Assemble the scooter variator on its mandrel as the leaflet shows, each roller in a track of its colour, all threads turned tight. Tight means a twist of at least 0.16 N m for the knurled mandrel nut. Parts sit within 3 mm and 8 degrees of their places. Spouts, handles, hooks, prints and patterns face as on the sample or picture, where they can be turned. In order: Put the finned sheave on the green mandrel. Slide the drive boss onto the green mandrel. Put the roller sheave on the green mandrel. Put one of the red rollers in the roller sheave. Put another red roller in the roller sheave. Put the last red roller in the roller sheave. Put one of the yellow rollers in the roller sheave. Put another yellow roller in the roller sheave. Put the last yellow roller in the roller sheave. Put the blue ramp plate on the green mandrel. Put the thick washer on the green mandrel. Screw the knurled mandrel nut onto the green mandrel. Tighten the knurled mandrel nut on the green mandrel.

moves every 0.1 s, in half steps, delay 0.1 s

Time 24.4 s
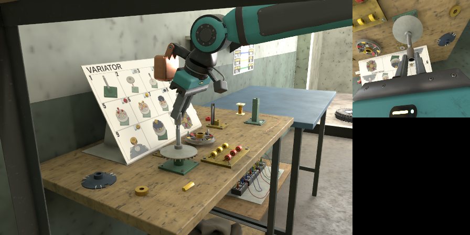C515 R498550437463590525444500417019

R502540499
R502548499
R502548499
R502542499
R502532499
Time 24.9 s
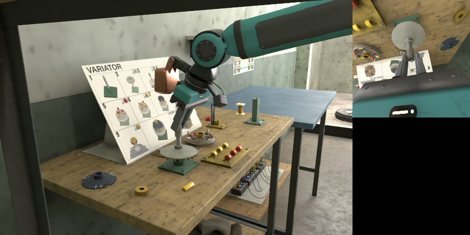C515 R498560437463590525444500417019

R503522501
R503512501
hold
hold
hold
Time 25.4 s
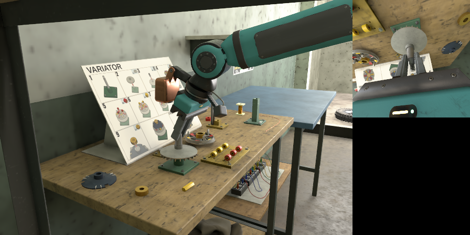C515 R498564437463589525444500417019

R502498499500500500510
hold
hold
hold
R502486499
R502466499
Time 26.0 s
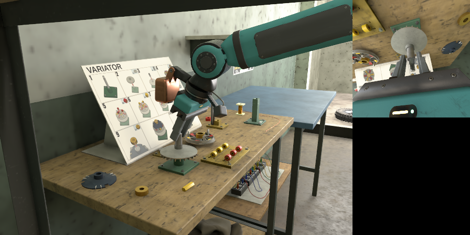C515 R498563437463590525444500417029

R504434502
R504406507500502500500
R513412530500508500500
R527452564499516498500
R539498595499522498515
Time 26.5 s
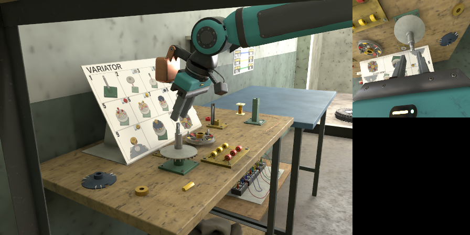C515 R500549441464590526441500419029

R545530608499526498500
R547546611502528499500
R548552612502528499500
R548554614501528499500
R548552613501528499500
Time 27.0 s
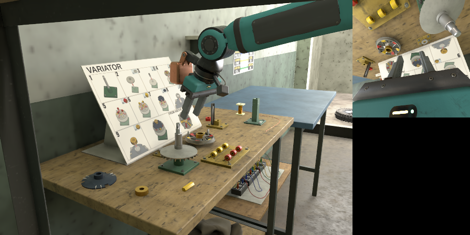C515 R509557465471590532426500432044

R544552606501526499500
R541546594501524498500
R532542573500518500500
R522536548500512500500
R513528523
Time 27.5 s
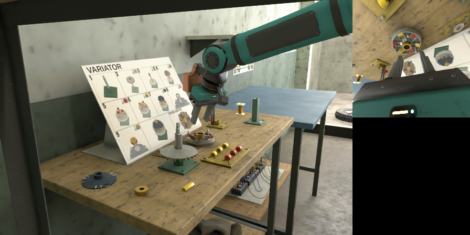C515 R517568484476590535417499445044

R506516509501504498500
hold
hold
hold
hold
hold
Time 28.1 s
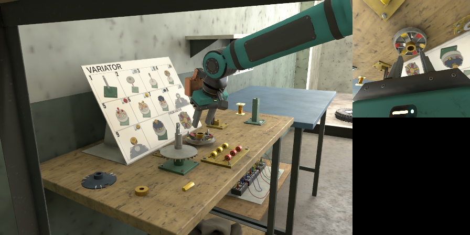C515 R518570485477591536416500446044

hold
R502496497
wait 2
R498512499
R496526502
R495538504
R498538503
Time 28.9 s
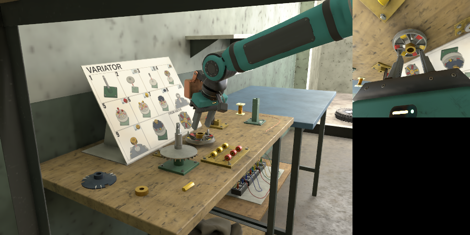C515 R517574486477590536416500446044

R499532502
R500524500
hold
R503504499
hold
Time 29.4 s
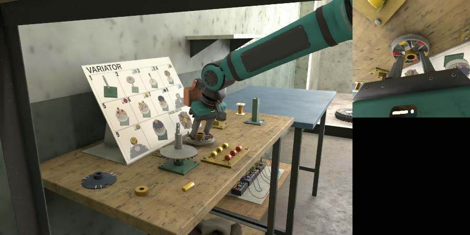C515 R517579486477591536416500446044

hold
hold
R501498498500500500482
hold
hold
hold
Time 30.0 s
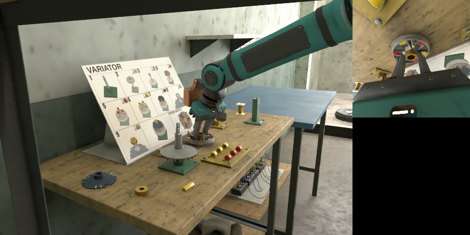C515 R517579487477591536416500446029

R501492498
R500474496500498500495
R498448489502496501500
R490420467502486501500
R480402442502476501500
R472400416500464500500
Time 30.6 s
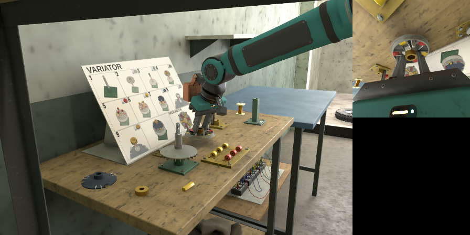C515 R516570484476590535418500443029

R468406402500458500500
R463412394499454502500
R461414392499452501500
R462414391499450501500
R462416389498450501500
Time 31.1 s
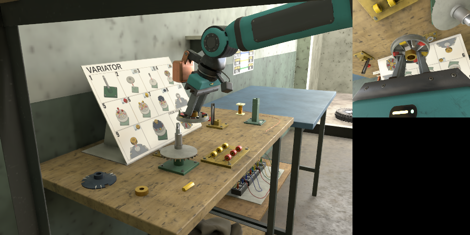C515 R508551463466590526440501420029

R461418391498452501500
R463426392498454501500
R467462407500458500500
R475500424500466500500
R483528451498478501500
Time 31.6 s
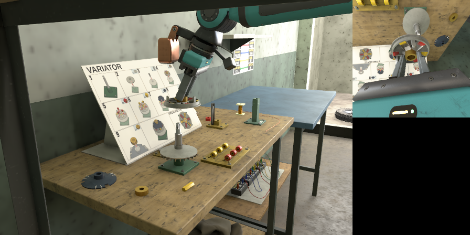C515 R500538441460591513470501405029

R493536475
R498526490
R501512498500498502500
hold
hold
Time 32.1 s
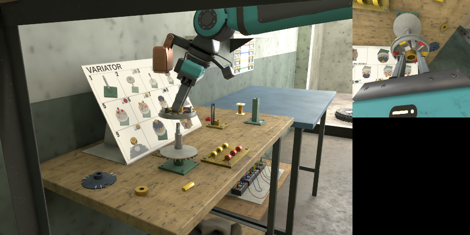C515 R498544436458590510477500403029

hold
R502504500500502500500
R502512500
R502522500
R502530500
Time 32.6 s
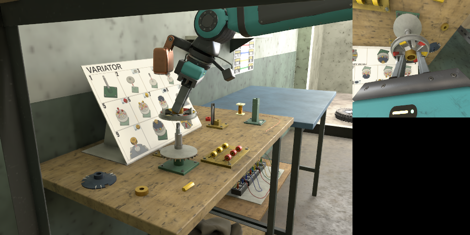C515 R498545436458590510477500403029

R502534500
R502536500
R504530499
R503524497
R501524498
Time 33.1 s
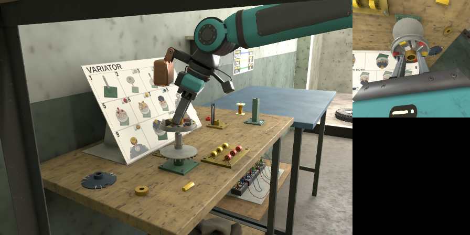C515 R498554437458590510477500403029

R501530498
R502534500
R502534500
R502528500
R502520500
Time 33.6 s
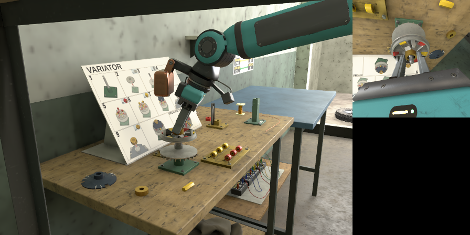C515 R498560436458590510477500403029

hold
hold
hold
R502502500
R502504500500500500510
hold
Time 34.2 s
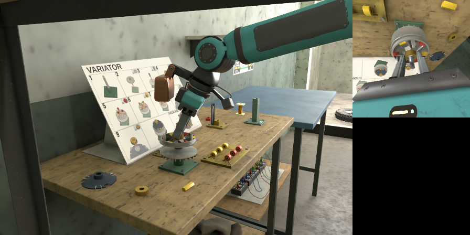C515 R498562437458590510477500403029

hold
hold
R501494498
R501476498
R501456498
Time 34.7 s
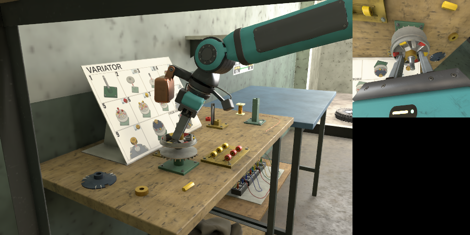C515 R498562436458590510477500403039

R504436499
R508430500500502500500
R538454503500510498500
R570484508500518498485
R602516513500526498500
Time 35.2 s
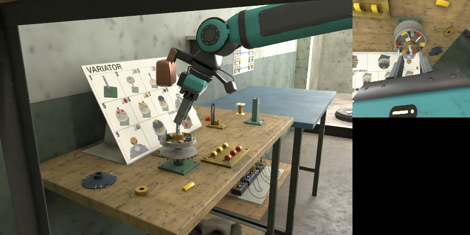C515 R505552437460591512470500404024

R621534515499532498500
R629546514499534496500
R627550513499534496500
R606560511500528496500
R581568510501522497500
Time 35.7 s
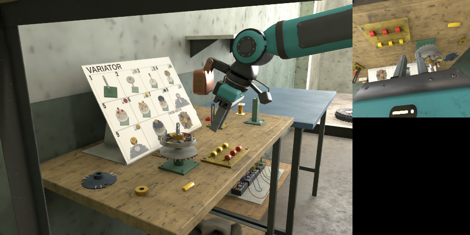C515 R530563440465592520449500414024

R550564506
R528552504
R512532500499502498500
hold
hold
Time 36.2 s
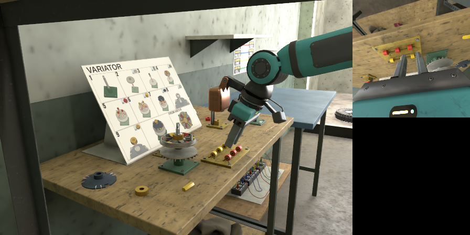C515 R535572441467592521446500416024

hold
hold
hold
R501498502
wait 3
R499514503
R498528504
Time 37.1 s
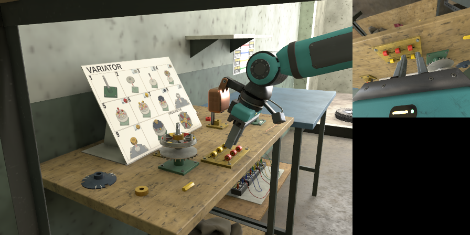C515 R535572441467592521446500416024

R496538505
R498538504
R499532503
R501524502
R500514500
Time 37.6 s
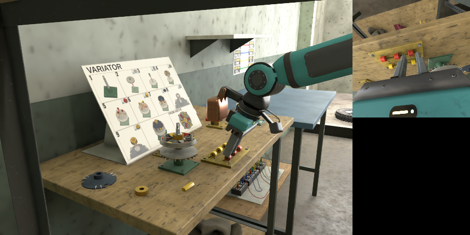C515 R534580442467592521446500416024

hold
hold
hold
hold
R503498501500500500486
hold
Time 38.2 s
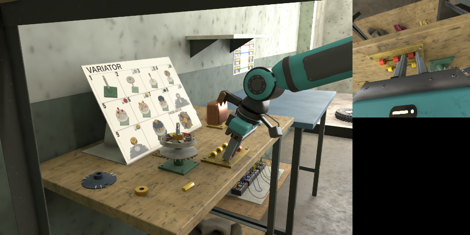C515 R534581442467592521446500416024

hold
hold
R499486498500502500500
R496464498
R480438491495510496500
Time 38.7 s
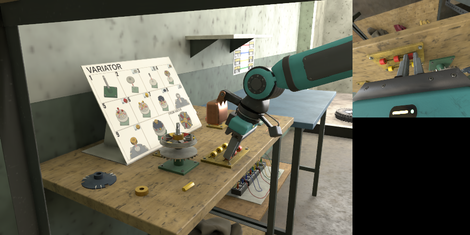C515 R534578442467592521445500417012

R456418484488520489500
R436408476482530483500
R424406473479536481500
R421404471479538481500
R419404470478538479500
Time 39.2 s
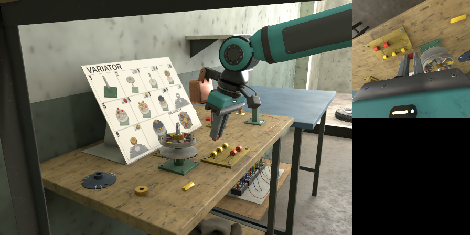C515 R521561437481597516429498430012

R419410471477536480500
R420422470477536480500
R427458473480532484500
R440506477483528486500
R460540484488520490500
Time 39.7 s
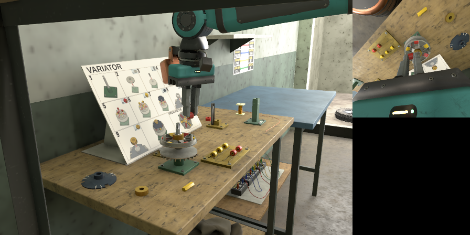C515 R503549431498600502412500452012

R480550491
R494538494
R502520496
hold
hold
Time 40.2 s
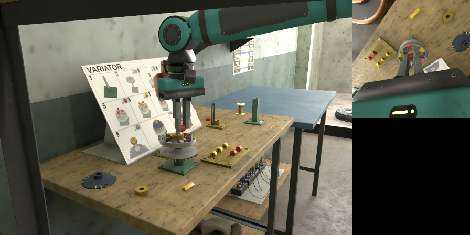C515 R502556431500600500411500455012

hold
R502510501500496500500
R502520501500494500500
R503528499500494500500
R503526499
R503520499
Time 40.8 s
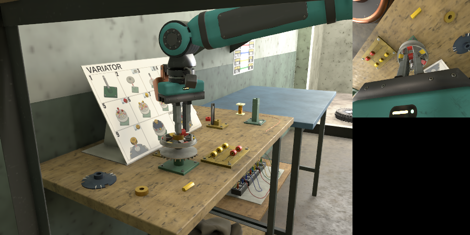C515 R502559431500600500412500452012

R503514499
R503512499
R503510499
R503510499
hold
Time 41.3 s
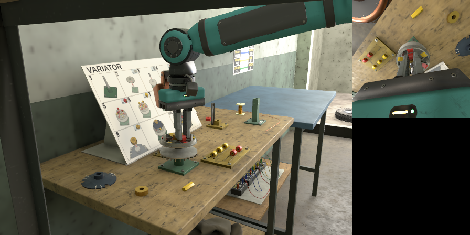C515 R502563431500600500412500452012

R500504500
R500500500
hold
hold
R503498499500500500503
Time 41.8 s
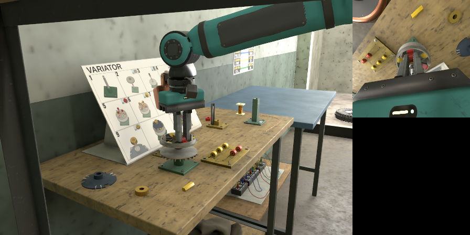C515 R502564431500600500412500452012

hold
R503496499
R501478498
R503458499
R504438500
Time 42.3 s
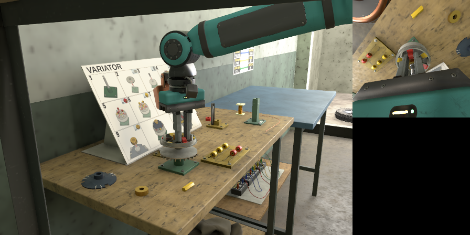C515 R502561431500600500412500452015

R512432502501496503500
R525436509506492506500
R545452518509486509509
R565486531515478513500
R584520539518470516500
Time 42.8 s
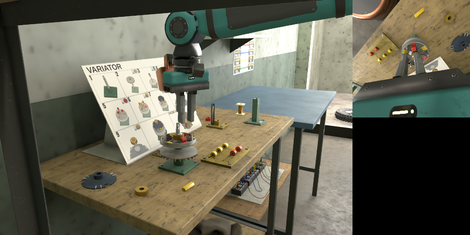C515 R507550433496600503415499447024

R594548542521466519500
R597562543522466521500
R597568545522466520500
R596568543522466520500
R588562540521470518500
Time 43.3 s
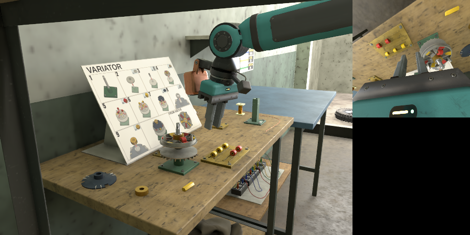C515 R526561443480597515431497427024

R577554535519474515500
R561540528514480511500
R543528520510486507500
R525516512506492505500
R512506504504496502500
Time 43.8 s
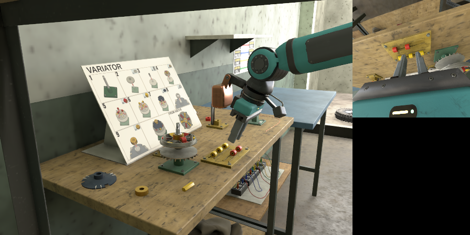C515 R540571449467592521445499417024

hold
hold
hold
R499512503
R496528505
